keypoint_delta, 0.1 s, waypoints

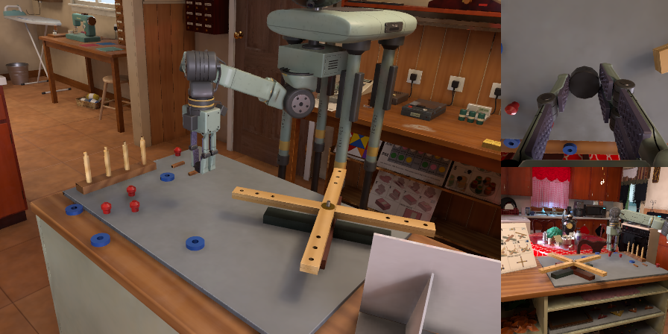R -110 431 977, -1 100 0, 77 0 -64, 34. Base. Camera 556, 2 41 91, 100 -4 0

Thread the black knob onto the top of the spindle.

R527494489526500477476500523 B500500499
